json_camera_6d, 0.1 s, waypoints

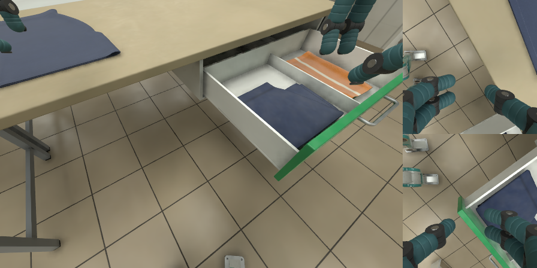R 167 -89 175, 0 50 86, -1 -86 50, 34, tips 0 -26 146, 12 25 147, -12 25 147. L -273 -141 213, 1 50 86, 0 -86 50, 34, tips 0 26 146, 12 -25 147, -12 -25 147. Base. Head 0 54. Camera 424, 0 -58 -81
{"right": {"position": [0.167, -0.089, 0.175], "rotation": [-1.000, 0.007, -0.007, -0.009, -0.864, 0.503], "gripper": 0.034, "thumb": [0.000, -0.026, 0.146], "index": [0.012, 0.025, 0.147], "middle": [-0.012, 0.025, 0.147]}, "left": {"position": [-0.273, -0.141, 0.213], "rotation": [-1.000, 0.007, 0.005, -0.004, -0.864, 0.503], "gripper": 0.034, "thumb": [0.000, 0.026, 0.146], "index": [0.012, -0.025, 0.147], "middle": [-0.012, -0.025, 0.147]}, "base": [0.000, 0.000, 0.000], "head": [-0.001, 0.947]}

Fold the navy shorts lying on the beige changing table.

{"right": {"position": [0.168, -0.088, 0.174], "rotation": [-1.000, 0.006, -0.007, -0.009, -0.865, 0.502], "gripper": 0.034, "thumb": [0.000, -0.026, 0.146], "index": [0.012, 0.026, 0.147], "middle": [-0.012, 0.026, 0.147]}, "left": {"position": [-0.273, -0.141, 0.212], "rotation": [-1.000, 0.007, 0.004, -0.004, -0.864, 0.503], "gripper": 0.034, "thumb": [0.000, 0.027, 0.146], "index": [0.012, -0.025, 0.147], "middle": [-0.012, -0.025, 0.147]}, "base": [-0.011, 0.018, 0.001], "head": [-0.001, 0.945]}
